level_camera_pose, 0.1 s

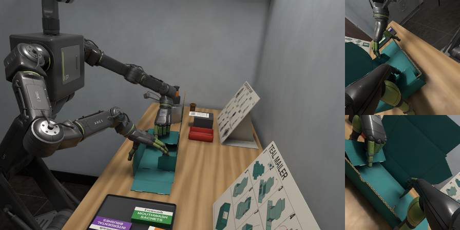R -55 539 1023, 17 98 3, 97 -17 19, 96, tips 15 -25 115, 21 119 116, 2 111 121, -13 125 110, -28 116 93. L -20 540 1238, 2 100 7, 15 -7 99, 72, tips 15 13 122, 15 -105 124, 6 -42 73, -10 -40 66, -22 -39 60. Base. Camera 1394, 3 32 95, 100 -8 0
R486635506517598503597483519096t500500500i500500500m500500500r500500500l500500500 L495635559502600507515493599072t500500500i500500500m500500500r500500500l500500500 B500500500

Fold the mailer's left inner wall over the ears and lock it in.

R486636506514599503597486519096m501504499r501494504 L495629562500600500506500600071t500499500i500499499m500500501
